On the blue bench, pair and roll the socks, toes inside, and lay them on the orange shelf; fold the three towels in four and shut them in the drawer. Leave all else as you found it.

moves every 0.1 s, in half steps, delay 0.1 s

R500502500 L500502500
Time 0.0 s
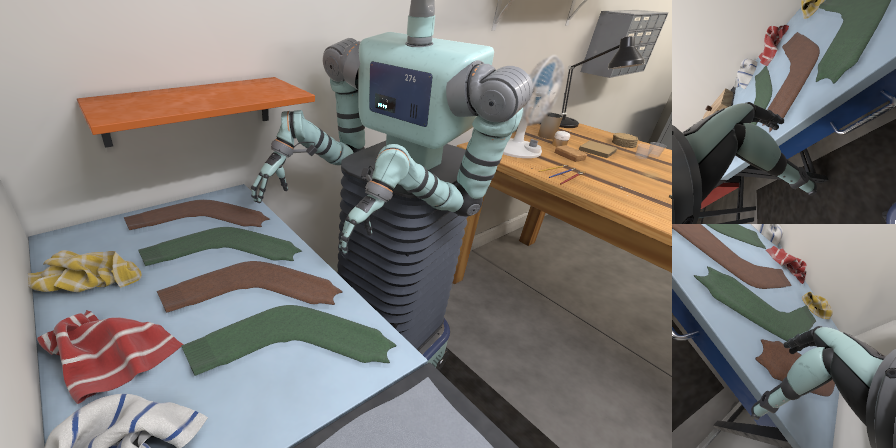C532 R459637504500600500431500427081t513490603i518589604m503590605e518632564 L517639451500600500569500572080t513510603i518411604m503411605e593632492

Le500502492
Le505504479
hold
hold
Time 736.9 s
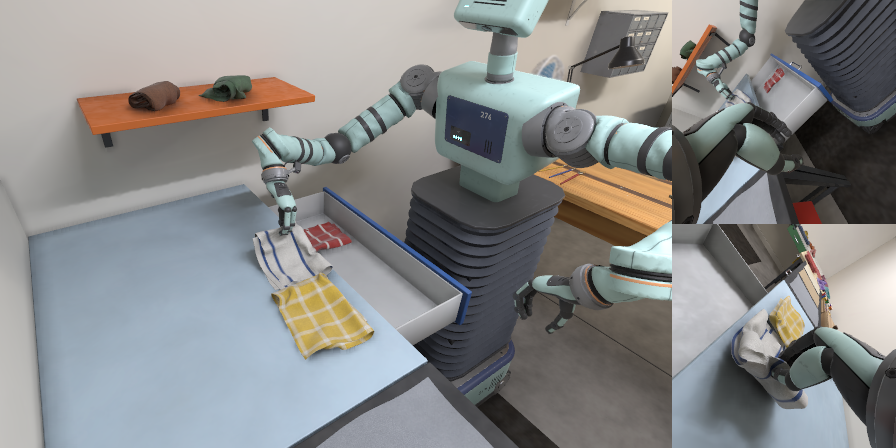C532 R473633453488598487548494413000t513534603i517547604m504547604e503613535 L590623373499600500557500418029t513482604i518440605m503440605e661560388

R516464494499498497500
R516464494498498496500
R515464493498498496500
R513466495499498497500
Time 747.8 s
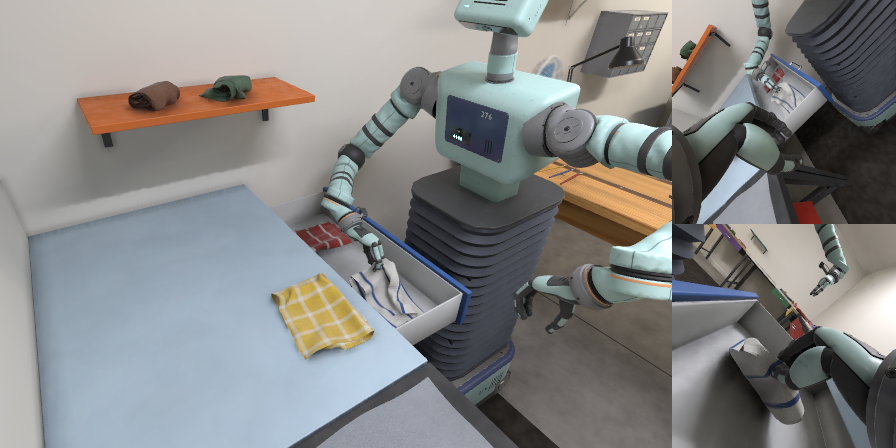C532 R529665460524591466552458425000t513535603i518548604m504548604e517632563 L590623373499600500557500418029t513482604i518440605m503440605e661560388

R472512544
R473514542502500501500
R472514541
R472514544
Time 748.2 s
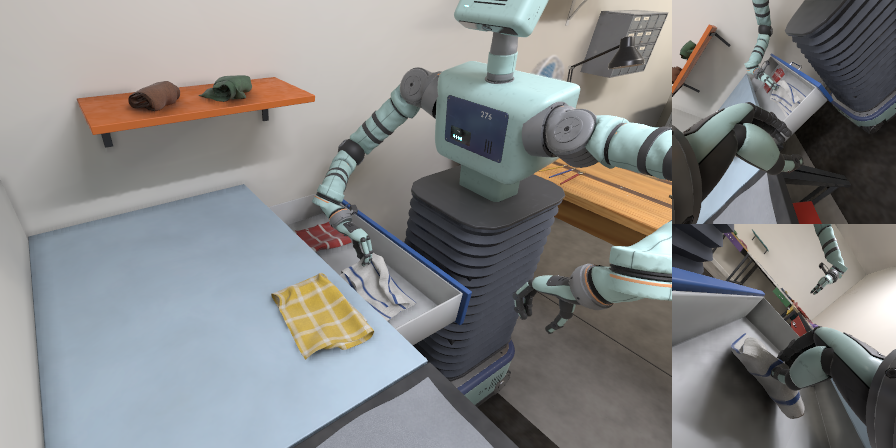C532 R523668469523591466552459425000t513535603i518548604m504548604e517630570 L590623373499600500557500418029t513482604i518440605m503440605e661560388

R475512541
R486508524
R495504507
hold
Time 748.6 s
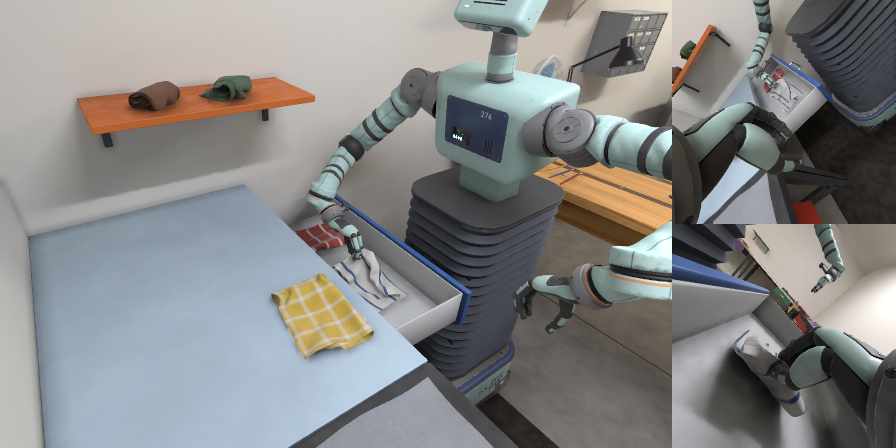C532 R519669475523591466552459425000t513535603i518548604m504548604e517629573 L590623373499600500557500418029t513482604i518440605m503440605e661560387

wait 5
R500502500
hold
hold
R495504511501500503500 L484512528
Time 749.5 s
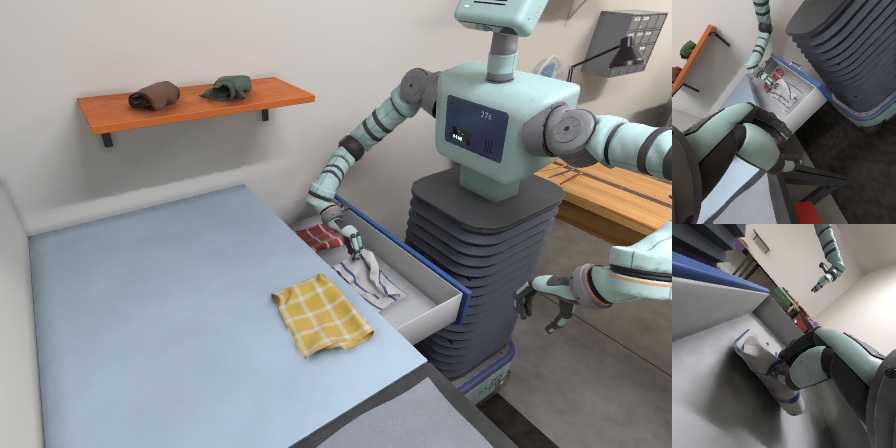C532 R518670475523591467552459425000t513535603i518548604m504548604e517629573 L590623373499600500557500418029t513482604i518440605m503440605e661560387

R488508521 L466524554
R485510526502500501500 L461526561
R486510524 L461526561500500500500
R487510523 L461528561
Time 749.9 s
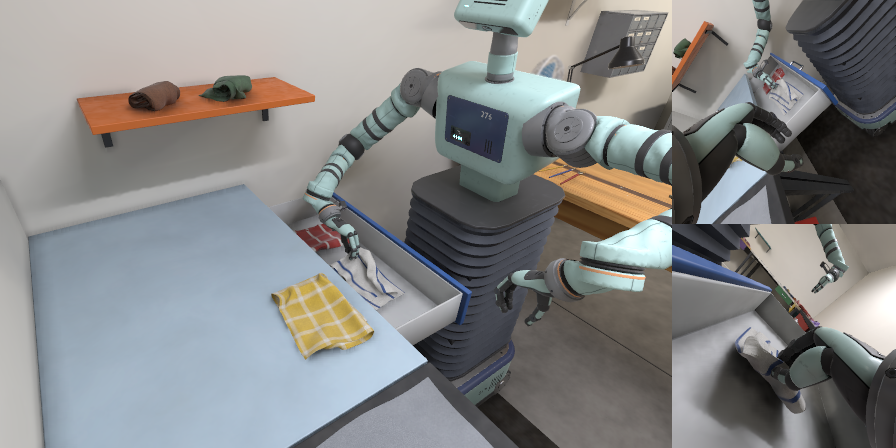C532 R516671479522592467552461424000t513535603i518548604m504548604e517628576 L583628383500600500557500418029t513482604i518440605m503440605e659564386

R484508523502500501500 L459528559
R484508523 L459526559
R487508523502500501500 L461526561
R487508523502500501500 L461528561
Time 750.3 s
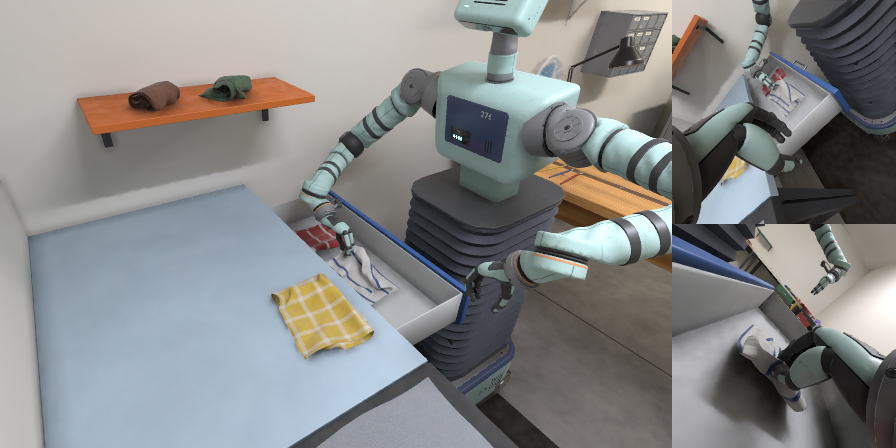C532 R512673484522592468552461424000t513535603i518548604m504548604e518627579 L574634396500600500557500418029t513482604i518440605m503440605e653572384

R487510523502500501500 L461528561
R488510521502500501500 L460526562
R490508515503500502500 L462522563
R491508513 L462522563
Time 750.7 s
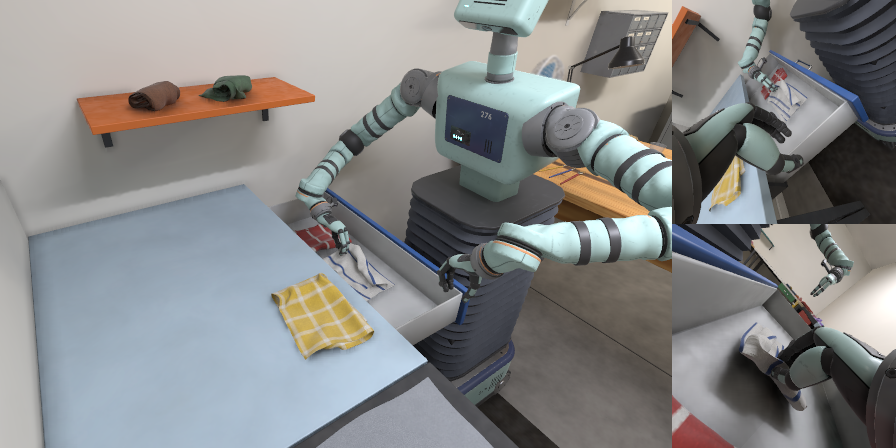C532 R509674488521593470553463423000t513535603i518548604m504548604e517626581 L565640410500600500557500418029t513482604i518440605m503440605e645581382

R494508513503500502500 L462522563
R494508513 L460522562
R491508513502500501500 L462524563
R491508513503500502500 L462524563
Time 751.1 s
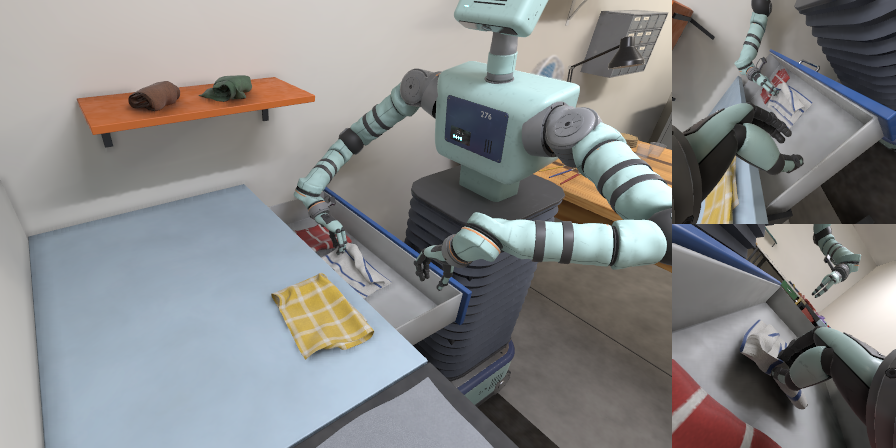C532 R507676491520594472553465423000t513535603i518548604m504548604e517626582 L556645424500600500557500418029t513482604i518440605m503440605e633589382

R493508514 L462522563e441528508
R493508514502500501500 L460522562
R493508514503500502500 L462522563
R494508513 L463522562
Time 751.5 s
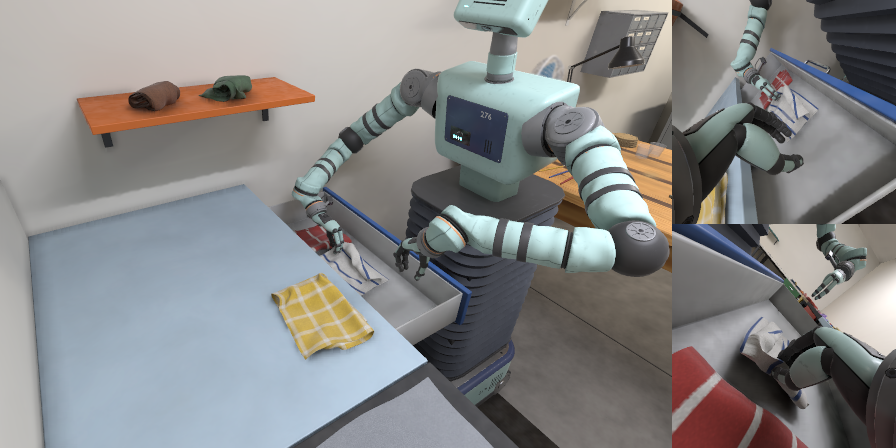C532 R505678494519595473554468422000t513535603i518548604m504548604e517625583 L546650438500600500557500418029t513482604i518440605m503440605e619596385

R495508511502500501500 L465522558
R497506508 L478514536
hold
R502500501
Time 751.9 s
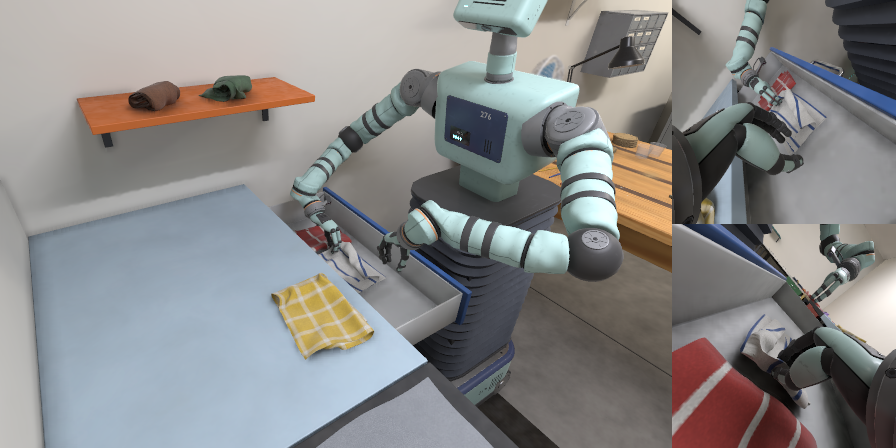C532 R504679496518595475554469422000t513535603i518548604m504548604e517625583 L540653448500600500557500418029t513482604i518440605m503440605e612600388

hold
hold
hold
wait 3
L485518514493500495500
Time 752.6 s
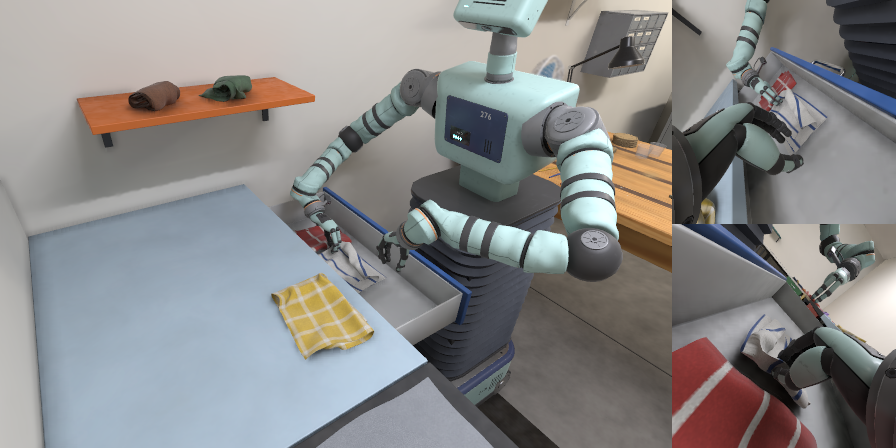C532 R504679496518595475554469422000t513535603i518548604m504548604e517625583 L540653448500600500557500418029t513482604i518440605m503440605e612600388

L469536527488500492500
R500502500 L463542533487500491500
L463540533485500490500
L463540533484500491500
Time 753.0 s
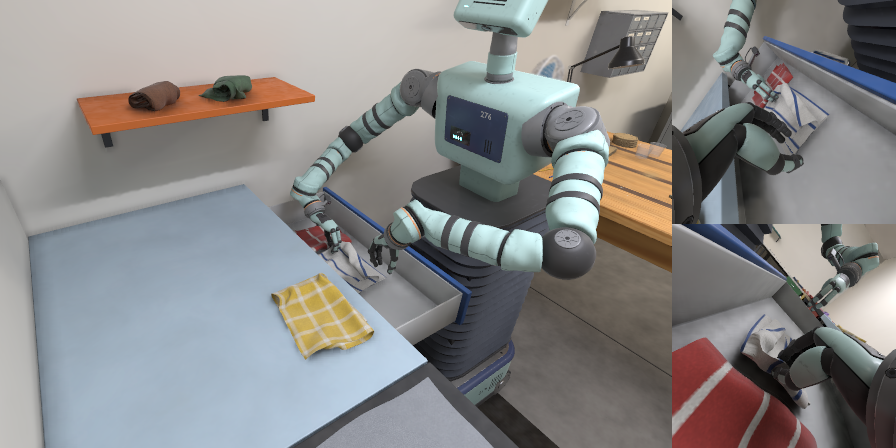C532 R504679496518595475554469422000t513535603i518548604m504548604e517625583 L533661453506599492556490418029t513482604i518440605m503440605e598604395

L465540534486500493500
L465540534486500493500
L467540531487500491500
L479534520
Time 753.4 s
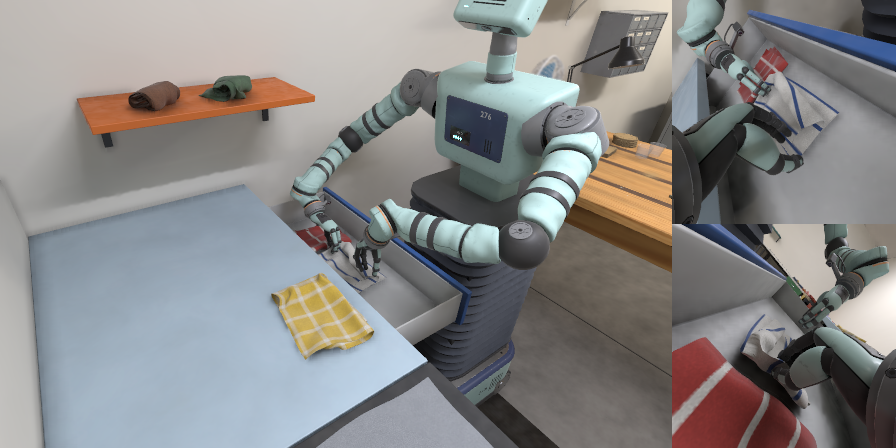C532 R504679496518595475554469422000t513535603i518548604m504548604e517625583 L525669460513597481555476420029t513482604i518440605m503440605e585607406

L496528509497500501500
L502526504
L503528502
L502528504
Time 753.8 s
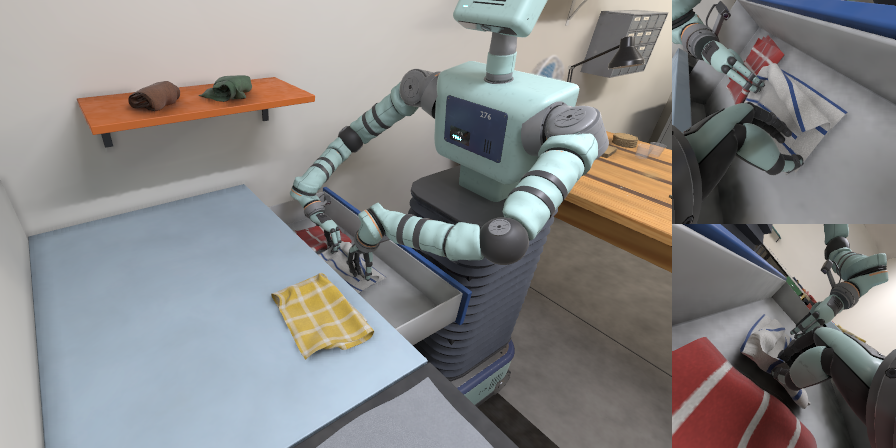C532 R504679496518595475554469422000t513535603i518548604m504548604e517625583 L524676462515596478555474421029t513482604i518440605m503440605e584610410

L504524505
L510514507
L517504511
L520500514
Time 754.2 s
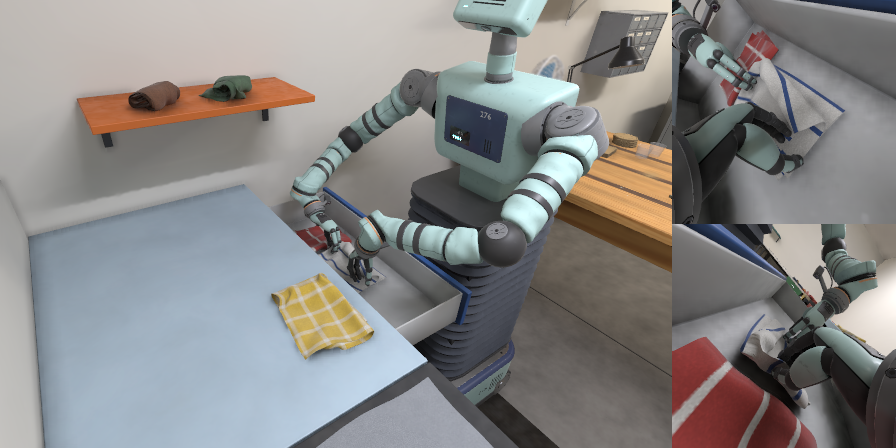C532 R504679496518595475554469422000t513535603i518548604m504548604e517625583 L525680463515597478555474420029t513482604i518440605m503440605e585612411

L519500511
L519500511
L520500514
L519498511
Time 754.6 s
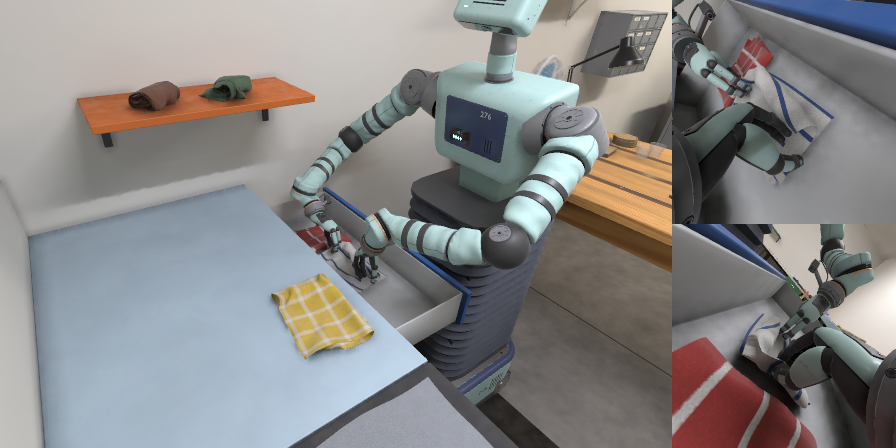C532 R504679496518595475554469422000t513535603i518548604m504548604e517625583 L529679466514597478555474421029t513482604i518440605m503440605e587613410

L519496511
L519496511
L519496511
L519494511
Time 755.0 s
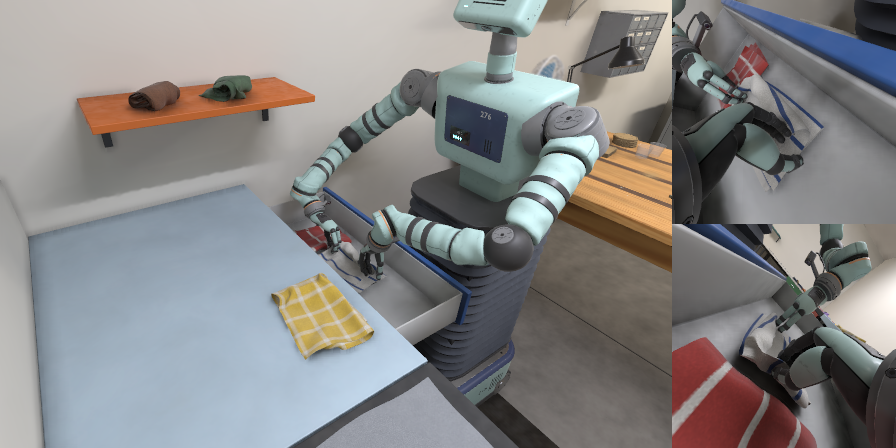C532 R504679496518595475554469422000t513535603i518548604m504548604e517625583 L533678469514597478555474420029t513482604i518440605m503440605e588613409

L519494511
L518498510
L518502510
L516504509
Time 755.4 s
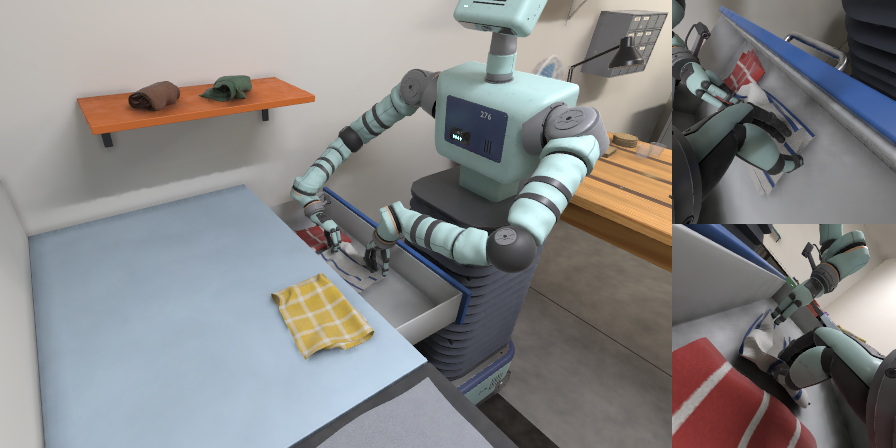C532 R504679496518595475554469422000t513535603i518548604m504548604e517625583 L537677471514597478555474421029t513482604i518440605m503440605e589613408

L516502509
L516502509
L517504507
L517506507
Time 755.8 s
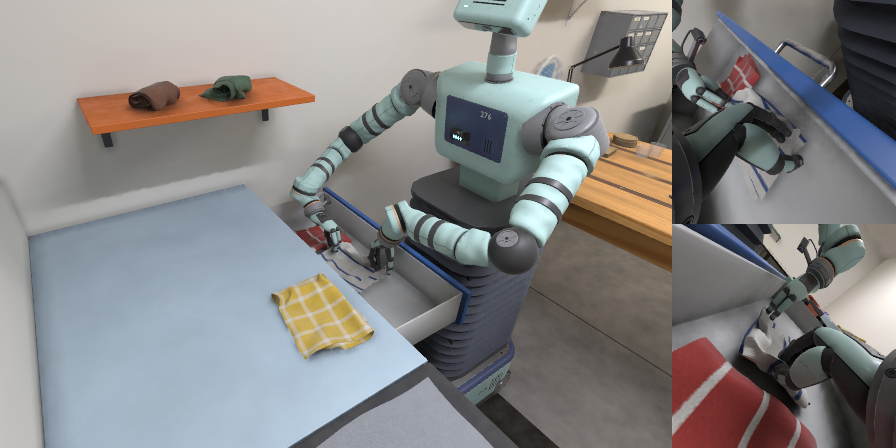C532 R504679496518595475554469422000t513535603i518548604m504548604e517625583 L540678473514597478555474420029t513482604i518440605m503440605e590614408

L515508506
L513510506
L511506505
L507494500
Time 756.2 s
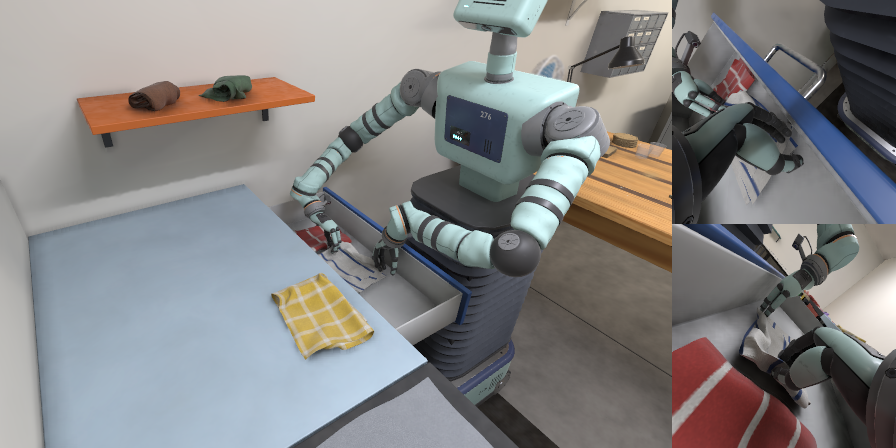C532 R504679496518595475554469422000t513535603i518548604m504548604e517625583 L543679474515597478555474420029t513482604i518440605m503440605e591615408

L502484494
L499478494
L501476496
L501476496
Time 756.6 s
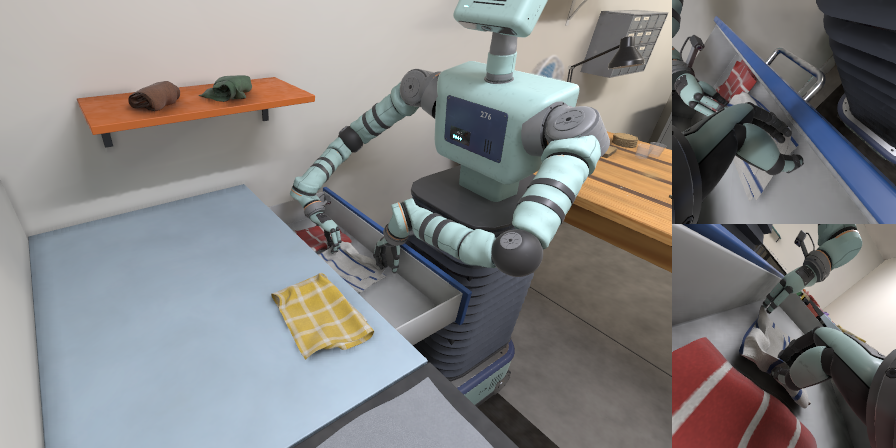C532 R504679496518595475554469422000t513535603i518548604m504548604e517625583 L543675473514597478555474420029t513482604i518440605m503440605e591613406

L501476491502500501500
L501468474507500505500
L503460456512500508500
L505458447513500509500
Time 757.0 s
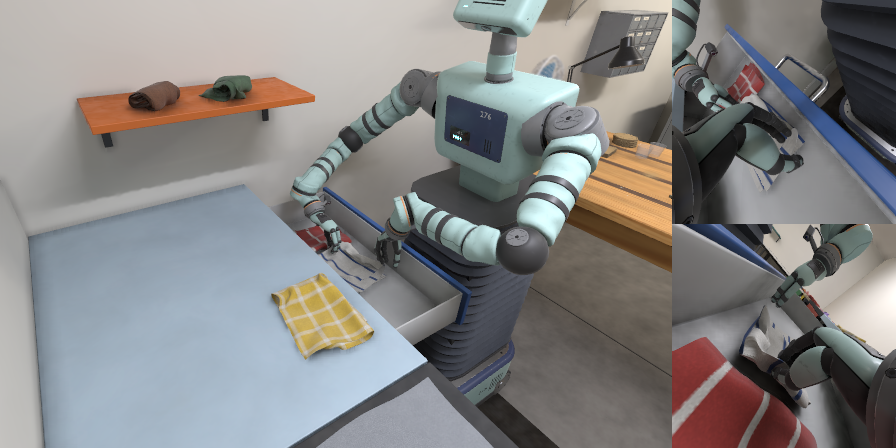C532 R504679496518595474554469422000t513535603i518548604m504548604e517625583 L543668469512598482555478420029t513482604i518440605m503440605e595608400

L505456447513500509500
L503456449513500509500
L502456448513500509500
L504456447513500509500
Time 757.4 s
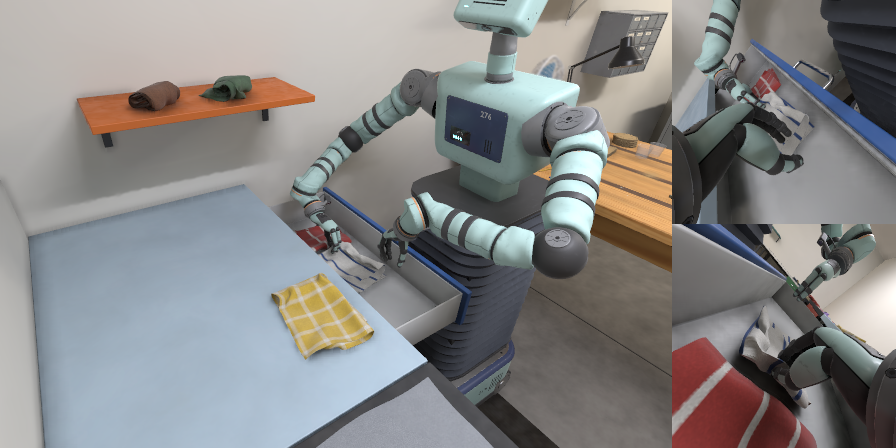C532 R504679496518595475554469422000t513535603i518548604m504548604e517625583 L543658458505600492557491418029t513482604i518440605m503440605e606601390

L504460452513500509500
L502478472508500506500
L501494491
hold
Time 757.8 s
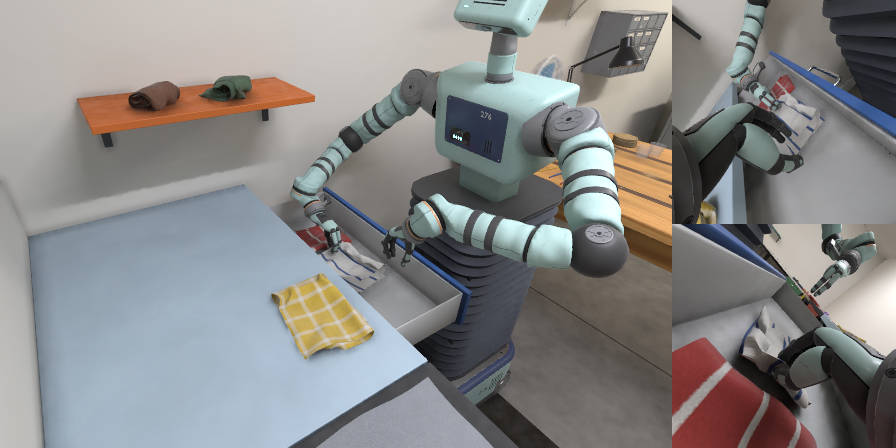C532 R504679496518595475554469422000t513535603i518548604m504548604e517625583 L543651450499600500557500418029t513482604i518440605m503440605e613597387

hold
hold
hold
hold
L503504502
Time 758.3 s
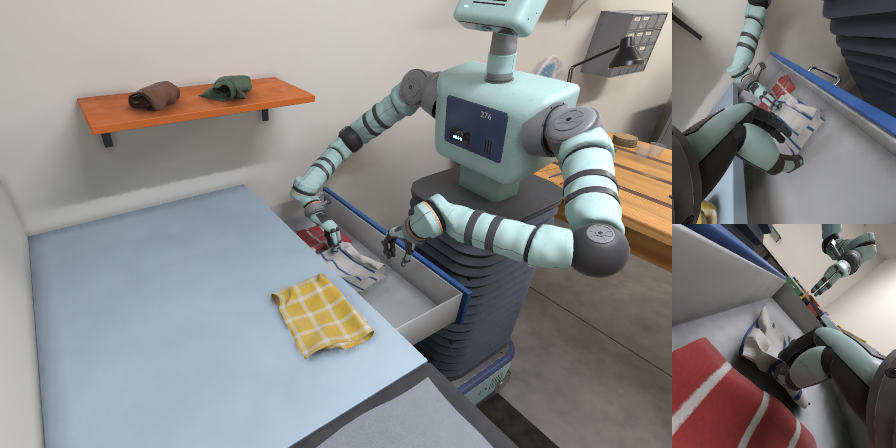C532 R504679496518595475554469422000t513535603i518548604m504548604e517625583 L543651450500600500557500418029t513482604i518440605m503440605e613597387

hold
hold
hold
R502504501
R501504503t501513495
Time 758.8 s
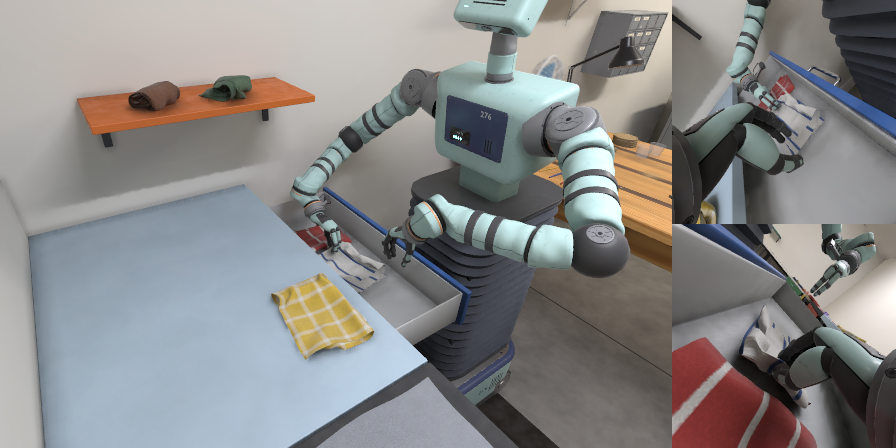C532 R504679496518595475554469422000t513535603i518548604m504548604e517625583 L543651450500600500557500418029t513482604i518440605m503440605e613597387

Rt501509497i499493498m500497499
R501500503t500499500i499500500m500501500
R501500503t499491502i500505501m500505501
R499498502i500504501m500504501
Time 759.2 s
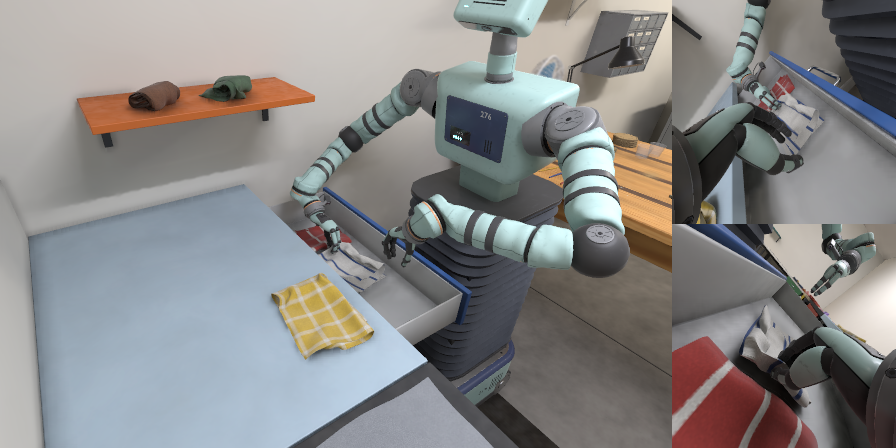C532 R504679497518595475554469422003t513533603i517549605m504549605e517625584 L543651450500600500557500418029t513482604i518440605m503440605e613597387

R499498502t499488501i500509500m500508500
R501500503t500496500i500502500m500502500
R501500503t500493500i500506500m500506500
R501496503t500494500i500506500m500506500
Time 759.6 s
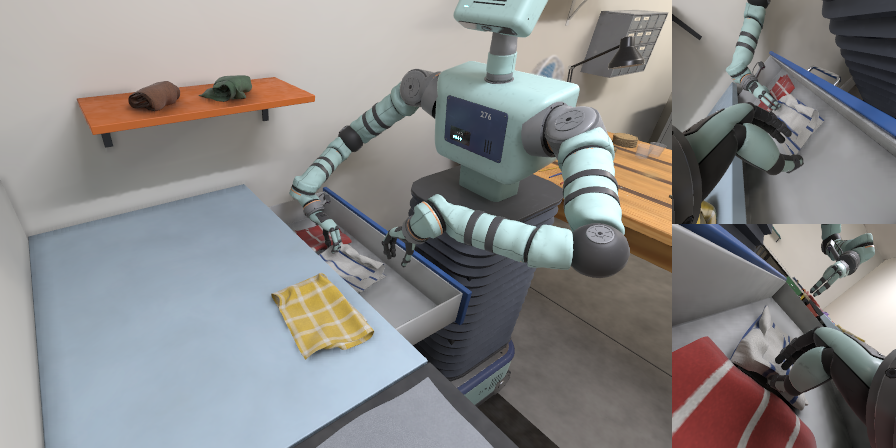C532 R503678497518595475554469422019t512524604i518555605m504555605e517625584 L543651450500600500557500418029t513482604i518440605m503440605e613597387

R499488504
R498480506
R498478506
R499476504
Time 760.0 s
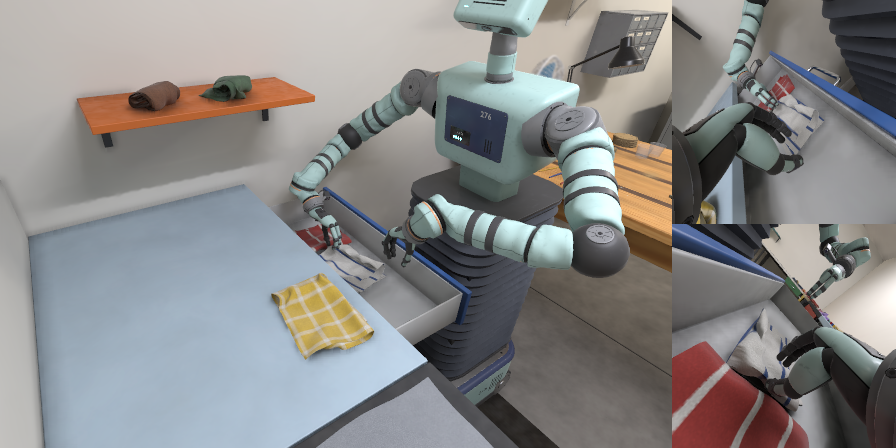C532 R503674498518595475554469422030t512518604i518561605m504560605e516622586 L543651450500600500557500418029t513482604i518440605m503440605e613597387

R498476503
R497476501
R494474481503500502500
R489472459507500505500
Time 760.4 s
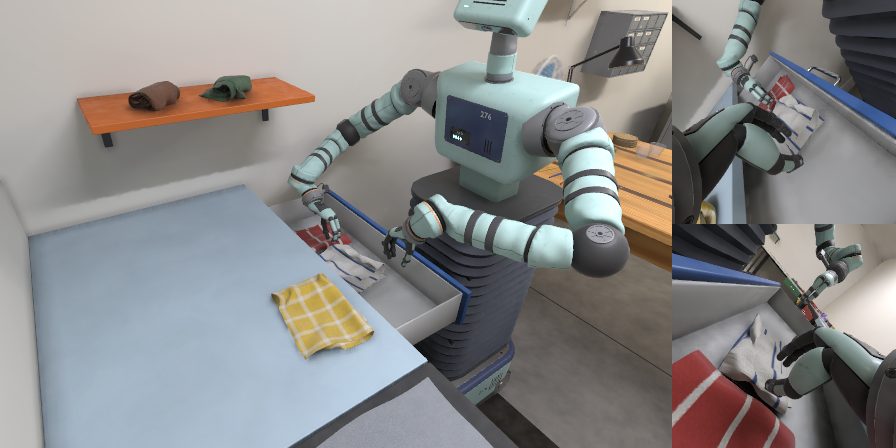C532 R502668497517595476554470421030t512518604i518561605m504560605e514620586 L543651450500600500557500418029t513482604i518440605m503440605e613597387

R486470449508500506500
R487472448508500506500
R488472450505500506500
R488472453505500506500 L502500501
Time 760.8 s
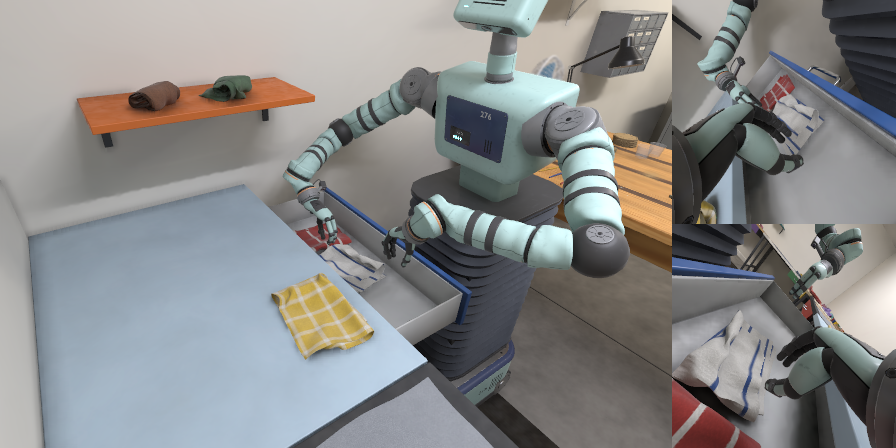C532 R498662485513597481555477420030t512518604i518561605m504560605e507617576 L543651450500600500557500418029t513482604i518440605m503440605e613597387

R493482471
R498494492
hold
hold
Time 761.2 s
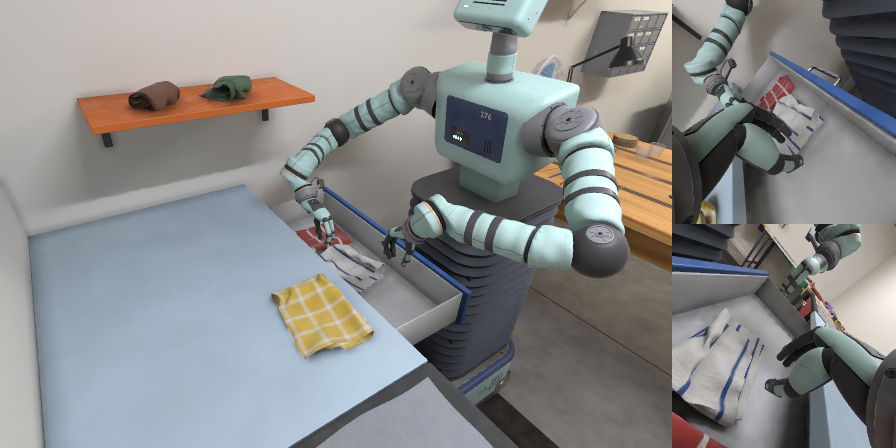C532 R497659482512598483555479419030t512518604i518561605m504560605e505616573 L543651450500600500557500418029t513482604i518440605m503440605e613597387

R502502501 L486520510500512500500t500501500i500499500m500499500
L468540519500524500500t500502500i500498500m500498500
L463544523500526500500
L463544523500526500500t500502500i500498500m500498500
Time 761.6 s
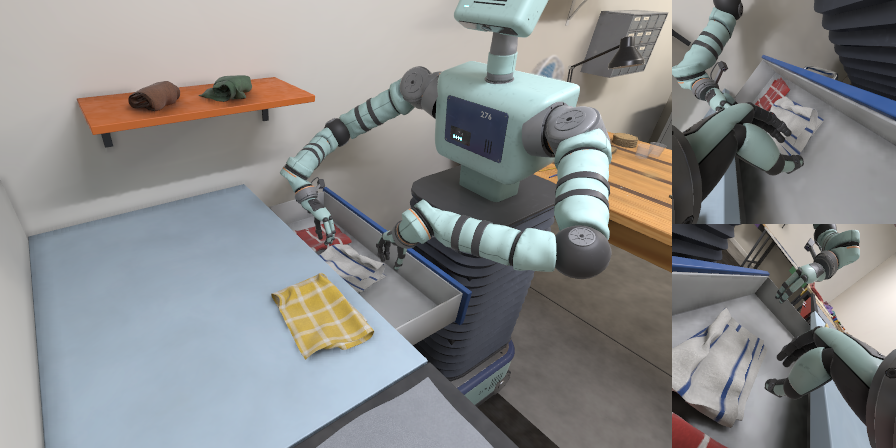C532 R497660482512598483555479419030t512518604i518561605m504560605e505616573 L538658453500600500545500411032t513483604i518438605m503438605e605602391

L463544523500528500500
L465542522499528502500t500502500
L465542522499526502500i500499500m500499500
L463544523499526502500t500502500i500498500m500498500
